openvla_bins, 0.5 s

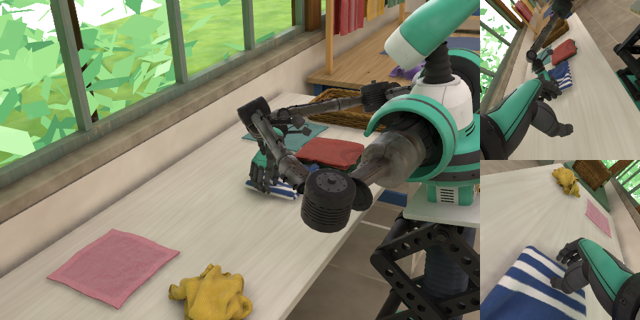R 99 81 1712, 7 89 45, -54 42 -73, 37, tips 15 21 124, 21 73 125, 4 73 125, -13 73 122, -28 75 109. L 92 15 1429, 6 89 45, -31 45 -84, 69, tips 15 -5 125, 21 -89 125, 4 -89 126, -12 -90 122, -27 -92 108. Base. Camera 880, -7 -89 -45

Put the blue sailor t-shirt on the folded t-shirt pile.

129 136 132 138 130 122 98 128 128 128 128 128 128 128 128 128 128 128 128 128 128 128 128 128 128 128 128 128 185 128 128 128 128 128 128 128 128 128 128 128 128 128 128 128 128 128 128
